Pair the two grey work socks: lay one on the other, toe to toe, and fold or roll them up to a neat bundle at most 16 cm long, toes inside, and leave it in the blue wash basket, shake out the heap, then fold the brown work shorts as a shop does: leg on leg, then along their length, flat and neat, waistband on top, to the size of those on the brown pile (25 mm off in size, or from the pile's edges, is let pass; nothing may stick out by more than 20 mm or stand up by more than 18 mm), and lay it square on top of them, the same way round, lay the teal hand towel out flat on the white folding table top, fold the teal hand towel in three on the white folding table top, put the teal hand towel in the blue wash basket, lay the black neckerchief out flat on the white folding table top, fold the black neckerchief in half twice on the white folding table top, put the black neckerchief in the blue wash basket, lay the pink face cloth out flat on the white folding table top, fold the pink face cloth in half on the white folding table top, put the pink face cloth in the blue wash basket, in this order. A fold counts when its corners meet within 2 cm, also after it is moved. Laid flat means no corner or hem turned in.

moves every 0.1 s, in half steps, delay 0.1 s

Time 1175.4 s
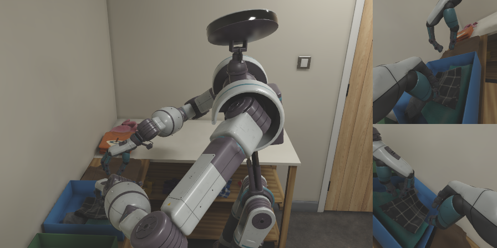C524 R412715597474596493406473477027t525537654i530584655m506584654e513679704 L407732557482596523559529425005t521454653i530430655m506429655e475660422

L502530504500508500500e487494507
L500528504500508500500e485494507
L500528502500508500500
L502524500500506500500
L500516500500504500500
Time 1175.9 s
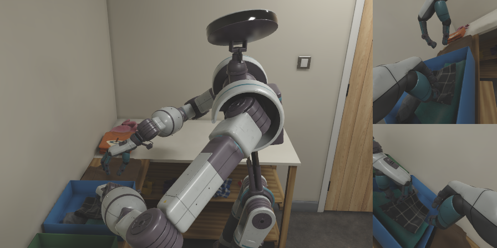C524 R413716597474596493406474477027t525537654i530584655m506584654e513679704 L407740558484596524554529421005t521454653i530430655m506429655e472660424

L502512500
hold
L500504500
hold
hold
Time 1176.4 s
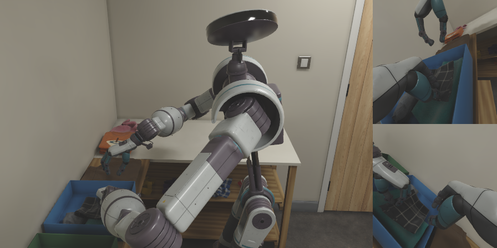C524 R412715597474596493406473477027t525537654i530584655m506584654e513679704 L407742558484596524553529420005t521454653i530430655m506429655e472660424

L500500500500502500500
L502500500
L502502500
L504504500
L502504502
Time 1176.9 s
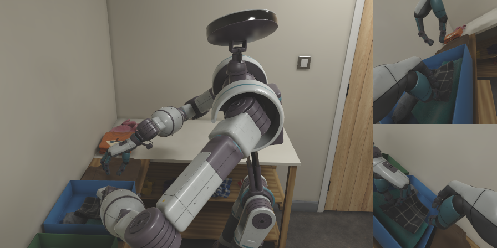C524 R412715597474596493406473477027t525537654i530584655m506584654e513679704 L407742558484596524552529420005t521454653i530430655m506429655e472660424

L502504502
L502506502
L502506500
L502504500
L502504498
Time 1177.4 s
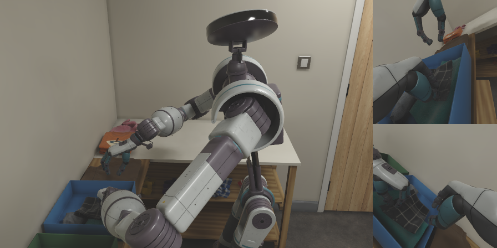C524 R412715597474596493406473477027t525537654i530584655m506584654e513679704 L408743558484596524552529420005t521454653i530430655m506429655e472661425

L504502498
hold
L504500500
L506500501
L506500501
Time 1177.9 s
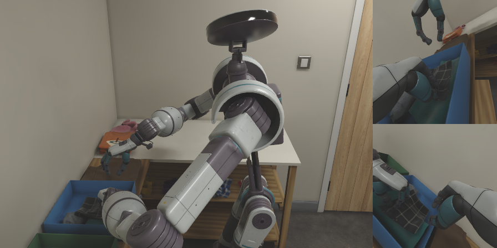C524 R412715597474596493406473477027t525537654i530584655m506584654e513679704 L409744558484596524552529420005t521454653i530430655m506429655e473661424

L506498501
hold
L504498498
L504500498
hold
